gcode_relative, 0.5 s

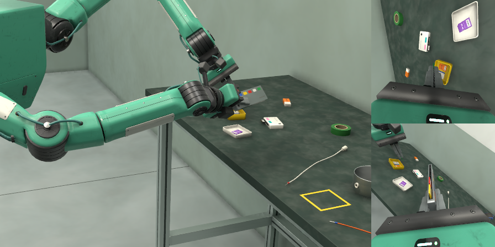R 679 373 1008, 19 94 -28, 77 4 64, 13. L 523 627 941, 45 37 -81, -61 -53 -59, 1. Camera 1418 -1087 1553, -50 79 -35, 84 54 3

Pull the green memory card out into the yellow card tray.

T1 G91 G1 X0.0 Y0.1 Z0.0 A0.0 B0.0 C0.0 S0.5
T2 G91 G1 X-6.2 Y12.8 Z-26.0 A0.1 B0.3 C2.4 S0.3
